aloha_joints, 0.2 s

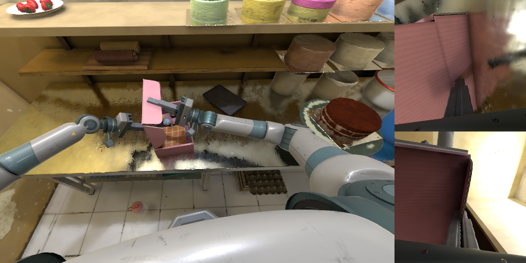R joints 44 32 -72 103 41 17 107, 602 85 245, 35 89 28, 0 -30 95, 2. L joints 50 51 -70 103 -88 38 -140, 610 131 67, 25 -74 -62, 1 65 -76, 0. Torso joints 765. Base. Head -12 54. Camera 127 -13 660, 57 -12 -81, -20 -98 0
[0.872, 0.894, -1.215, 1.804, -1.533, 0.664, -2.445, 0.00, 0.775, 0.559, -1.261, 1.803, 0.712, 0.300, 1.871, 0.02, 0.765, 0.000, 0.000, 0.000, -0.201, 0.948]

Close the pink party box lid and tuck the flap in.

[0.872, 0.893, -1.215, 1.803, -1.531, 0.664, -2.446, 0.00, 0.837, 0.598, -1.267, 1.879, 0.723, 0.123, 1.872, 0.00, 0.764, 0.000, 0.000, 0.000, -0.200, 0.948]
